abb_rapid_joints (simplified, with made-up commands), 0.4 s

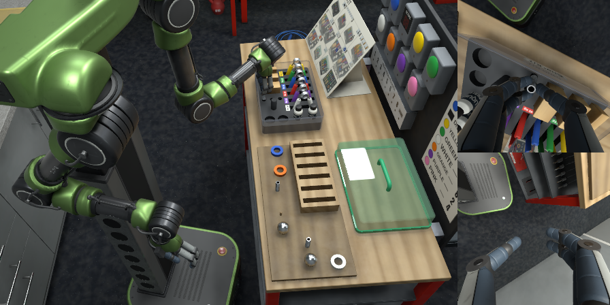R joints 3 -50 138 0 -108 0, 170 -225 957, 35 -2 -94, 94 -4 35, 40, tips 0 -29 145, 12 28 146, -12 28 146. L joints 50 -2 106 -34 -94 -111, 280 541 951, 3 -8 -100, -57 82 -8, 2, tips 0 10 145, 12 -11 147, -12 -7 146. Torso joints 768. Base. Camera 468 -673 2077, -18 60 -78, 98 21 -6
T_ROB_R: MoveAbsJ [2.8,-49.9,138.0,0.0,-107.7,-0.1], v10, fine, tool0;
T_ROB_R: g_MoveTo 39.7;
T_ROB_R: Set_thumb [0.0,-29.1,145.3];
T_ROB_R: Set_index [11.5,27.7,146.3];
T_ROB_R: Set_middle [-11.5,27.7,146.3];
T_ROB_L: MoveAbsJ [50.1,-2.4,106.2,-34.2,-93.5,-110.7], v10, fine, tool0;
T_ROB_L: g_MoveTo 2.5;
T_ROB_L: Set_thumb [0.0,10.5,144.9];
T_ROB_L: Set_index [11.5,-10.8,146.8];
T_ROB_L: Set_middle [-11.5,-7.4,146.5];
Set_torso [768.5];
Set_base [0.0,0.0,0.0];

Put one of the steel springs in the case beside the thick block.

T_ROB_R: g_MoveTo 39.8;
T_ROB_R: Set_thumb [0.0,-28.9,144.9];
T_ROB_R: Set_index [11.5,28.0,146.4];
T_ROB_R: Set_middle [-11.5,28.0,146.4];
T_ROB_L: MoveAbsJ [50.0,-2.6,104.7,-34.2,-92.1,-109.6], v30, fine, tool0;
T_ROB_L: g_MoveTo 0.4;
T_ROB_L: Set_thumb [0.0,1.9,141.1];
T_ROB_L: Set_index [11.5,-0.9,142.8];
T_ROB_L: Set_middle [-11.5,-1.7,144.3];
Set_base [0.1,-0.1,0.0];
